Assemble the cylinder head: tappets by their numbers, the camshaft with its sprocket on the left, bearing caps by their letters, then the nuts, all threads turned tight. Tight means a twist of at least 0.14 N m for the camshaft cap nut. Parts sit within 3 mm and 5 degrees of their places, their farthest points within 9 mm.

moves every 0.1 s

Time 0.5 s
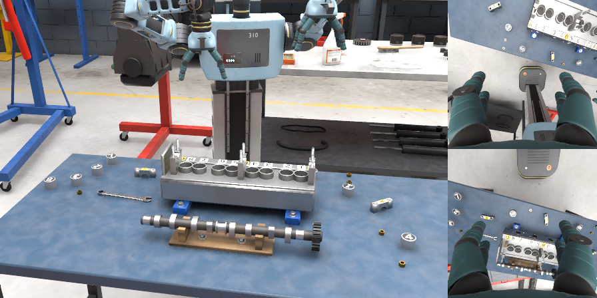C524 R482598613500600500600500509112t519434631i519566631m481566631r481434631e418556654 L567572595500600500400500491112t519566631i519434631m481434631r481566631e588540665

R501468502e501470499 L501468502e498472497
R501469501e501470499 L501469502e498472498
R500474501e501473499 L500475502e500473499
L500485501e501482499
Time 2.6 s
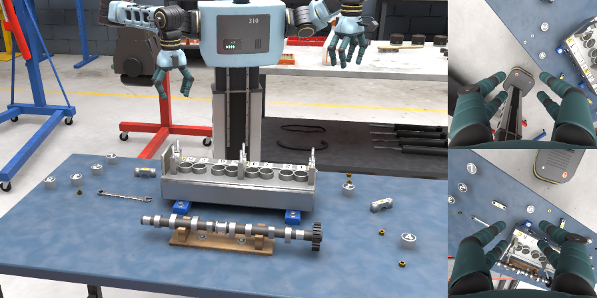C524 R458611599500600501592499538051t519467632i519534632m481534632r481466632e407558656 L593590607500600500425500434051t519533631i519467632m481467632r481533631e620540677

R448543471499483501500t500509498i500489498m500489498r500511498 L552550526500467500500t500490499i500512498m500512498r500488498e541540527
R448543471499483500500t500502500i500497500m500497500r500503500 L552549526500467500500t500499499i500502499m500502499r500498499e537543528
R448542471499483500500 L551549526501467500500t500501500
R448543471499484501500 L551550526501467500500r500503500e527542529
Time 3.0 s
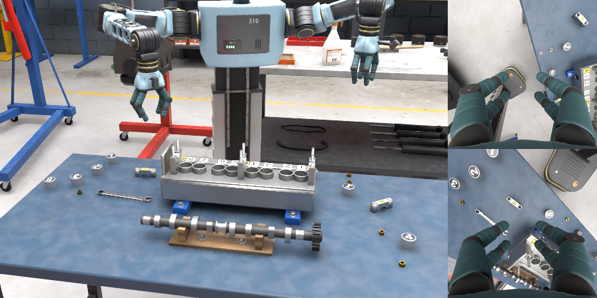C524 R442625590501600501584499555043t519471631i519529631m481529631r481471631e405564657 L609605614499600500453500412043t519530631i519471631m481471631r481530631e633553686

R448543471499484501500i500502500m500502500r500498500 L550551526501467500500e522539529
R450544471499484501500 L548553525500468499500e519540530
R454546474499484501500 L544555522500469499500m500500501
R460548477499486501500 L539558520500472499500i500500501
